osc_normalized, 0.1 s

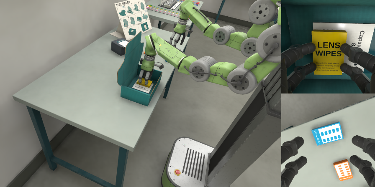R 464 -403 942, 0 0 -100, 31 95 0, 75, tips 19 -46 147, 18 45 146, -18 45 147, -18 -45 147. L 541 -9 839, 1 0 -100, -2 100 0, 38, tips 18 26 145, 18 -27 145, -18 -27 145, -18 29 145. Base. Camera 312 881 1506, 20 -74 -65, -92 -37 13

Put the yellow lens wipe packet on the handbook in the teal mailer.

[0.000, 0.000, 0.000, 0.000, 0.000, 0.000, -0.19, 0.000, 0.000, 0.000, 0.000, 0.000, 0.000, 0.000, 0.000, 0.000, 0.000, 0.000, 0.000, 0.003, 0.000, -0.002, 0.000, 0.000, 0.000, 0.64, 0.000, 0.000, 0.000, 0.000, 0.000, 0.000, 0.000, 0.000, 0.000, 0.000, 0.000, 0.000, 0.000, 0.000, 0.000]
